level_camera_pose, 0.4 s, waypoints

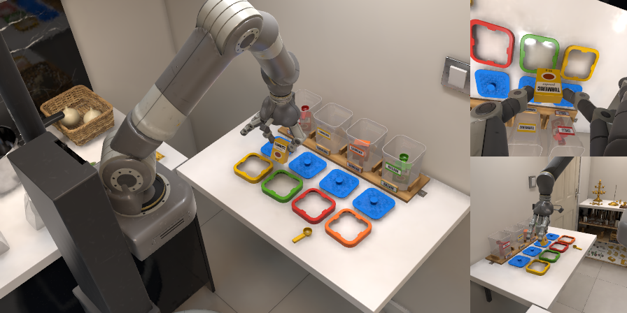R 24 1035 1182, -4 99 10, -80 -9 59, 45, tips 0 -36 176, 30 116 164, 0 32 178, -30 116 163. Camera 1193, -8 67 74, 99 11 0
R506759545496599510420491559045t500500500i500500500m500500500r500500500

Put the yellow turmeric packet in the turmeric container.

R533745566498599514405493531031t500502500m500498500
